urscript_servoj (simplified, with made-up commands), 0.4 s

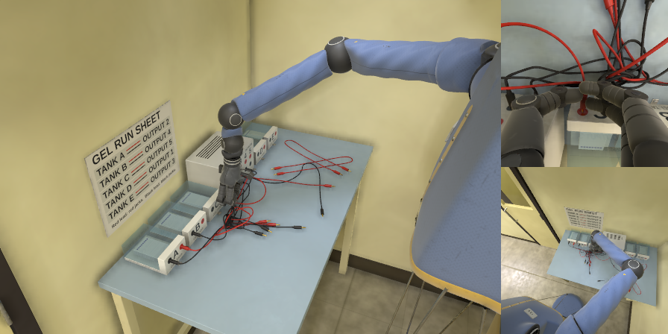R joints 79 30 -104 83 -67 -10 46, 836 -165 46, 7 1 -100, -12 99 0, 0, tips 0 -14 159, 15 1 157, -15 12 161. Torso joints 907. Base. Camera 136 843 1016, 43 -71 -55, -86 -51 -2
servoj([1.3850, 0.5202, -1.8212, 1.4531, -1.1607, -0.1782, 0.8025])
rq_move(255)
set_thumb([0.000, -0.014, 0.159])
set_index([0.015, 0.001, 0.157])
set_middle([-0.015, 0.012, 0.161])
set_torso([0.907])
set_base([0.000, 0.000, 0.0000])

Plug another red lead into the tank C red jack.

servoj([1.3848, 0.5052, -1.8188, 1.4153, -1.1586, -0.1687, 0.7841])
rq_move(254)
set_thumb([0.000, -0.009, 0.156])
set_middle([-0.015, 0.006, 0.158])
set_base([0.000, 0.000, 0.0003])
